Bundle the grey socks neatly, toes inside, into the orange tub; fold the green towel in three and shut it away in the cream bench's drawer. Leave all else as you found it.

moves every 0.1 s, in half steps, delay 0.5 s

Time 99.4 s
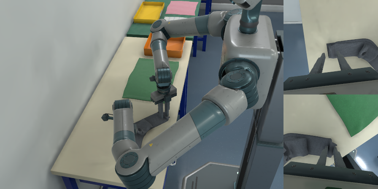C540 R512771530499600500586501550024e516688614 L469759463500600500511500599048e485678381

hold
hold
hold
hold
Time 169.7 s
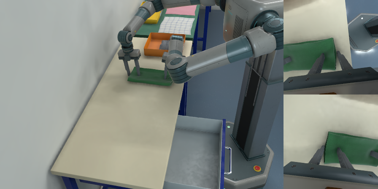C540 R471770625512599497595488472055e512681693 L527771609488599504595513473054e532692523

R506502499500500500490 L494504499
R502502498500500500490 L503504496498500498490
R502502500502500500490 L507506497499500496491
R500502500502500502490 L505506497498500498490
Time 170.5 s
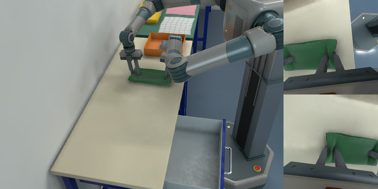C540 R473770624512599496595487473026e513681694 L524770610487599504595514473023e532691524

R496504501502502502494 L507508497499500496494
R496504501501500504494
R496502501501500504494
R496502501501500504494
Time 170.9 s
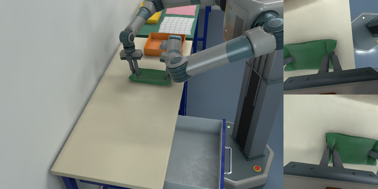C540 R474770624513599496595487473013e513681694 L524770610487599504595514473014e532691524

hold
hold
R496480501503500507500 L507484497497500492500
R496458501503500510500 L507460497496500487500
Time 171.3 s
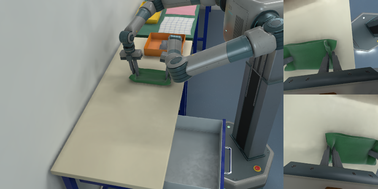C540 R474770624513599496595486473011e513681694 L524770610487599504595514473013e532691524

R498438502504500515500 L506440499496500485500
R500428502504500515500 L506430499496500485500
R502424500504500517500e498458514 L508426499496500485500
R502430500504500515500 L507432497496500485500
R500450500505500511500 L506452499e491468509
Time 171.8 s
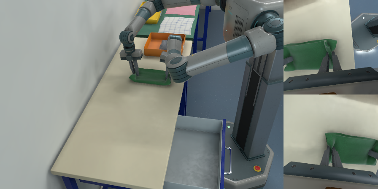C540 R474769624512599497595487473011e513681694 L524770610488599504595513473012e532691524

L506474499
hold
L506496499498500498500
hold
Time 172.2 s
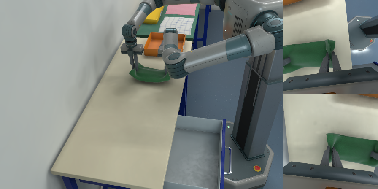C540 R474759624505600498596495473010e513675697 L523759610495600502596505473011e530685524

hold
R520494462500516502500 L516496434500516498500
R539492425500532502500 L525496368500532498500
R556492393502544502500 L530494318500544498500
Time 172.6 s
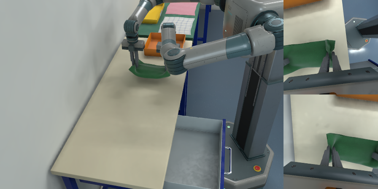C540 R474753624501600500596499473010e513672698 L523753610499600501596501472011e529681525

R562492382502546502500 L532494305498546498500
R565492384502548502500 L530494308498546498500
R569494389500548502500 L529496316496546497500
R573494387500548502500 L526496320496546497500
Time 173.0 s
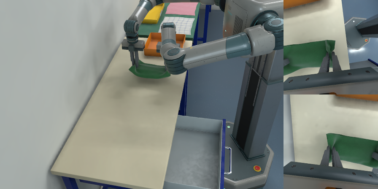C540 R475753623501600499596499470010e513672698 L524753608499600500595501470011e529680523

R574494383500548502500e469520392 L522494319496546497500e586458341
R576492380502548502500 L518494319498546498500e599458347
R579492376502548500500 L516494320498546498500e610456354
R581494374502548500500 L514494322498546498500
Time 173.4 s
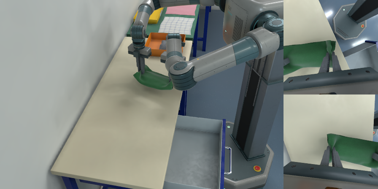C540 R485752603501600500585499447010e507676685 L528752575499600501584502446011e534677491

R583494375500548502500 L513496326498546500500
R587498373500550502500 L513498330498548500500
R591500374500550502500 L516504337496548499500
R601510377502548500500 L520510345496546499500
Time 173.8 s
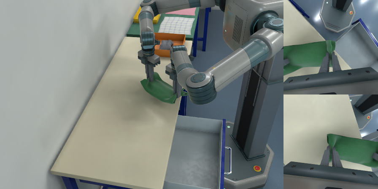C540 R498752583500600499566499425010e502680668 L531752544499600501565501424011e549671462

R606518382502548500500 L525518354496544499500
R613526389500546502500 L533526367498542500500e606486451
R618534396500544502500 L540534380498542502500
R621540402500542502500 L546540393498540502500
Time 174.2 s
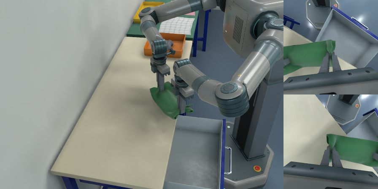C540 R512751560500600500542500409010e500685644 L533751514500600502541502409011e571665439

R625546407500540500500 L549546402496540501500
R624556413500540500500 L549556410496540499500
R617566418500540502500 L544566419498538500500
R588584440500528502500 L535584442498526500500
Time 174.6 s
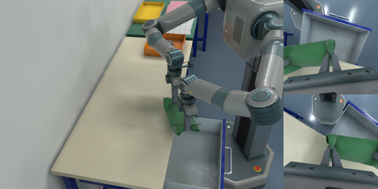C540 R530754538501600500515500401010e505692619 L538754488500600501515501401011e592662427

R554600463 L526600463498514502500
R524614485498506500500 L515614482
R510618497 L505616493e463546515
R503614505 L500612498
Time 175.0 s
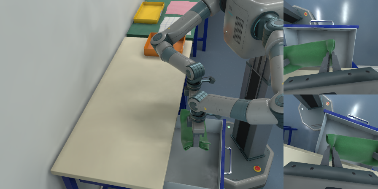C540 R551762521500600501491501400010e517702598 L546763470500600501490501401010e609663422

R501606506 L498602502
R497590506 L496590501
R493576507 L490576501
R489568506 L486568502
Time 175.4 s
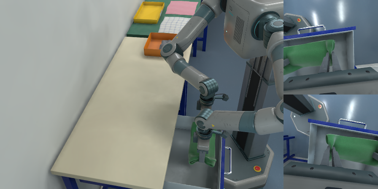C540 R563779512500600501479501402009e529711589 L552780461501600501478501402010e612668422

R491562509 L485560504
R493542507 L488540502
hold
hold
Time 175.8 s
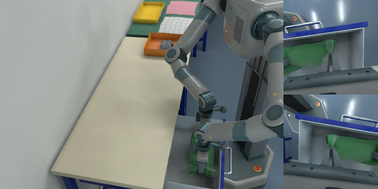C540 R563798511500600500478500402009e534719591 L552799461501600501478501403010e606676424

R501500506 L498498502
hold
R501498508502500500540 L496498499498498500540
R504498517502500500540 L494498489
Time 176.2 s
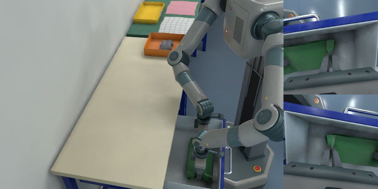C540 R561809512500600500478500402009e537723592 L550810462501600501478501403010e601683428

R504496525500502500530 L493496481
R508494529 L492494475500500502500
R508488531 L492486475
R506460525500500500500 L495458479
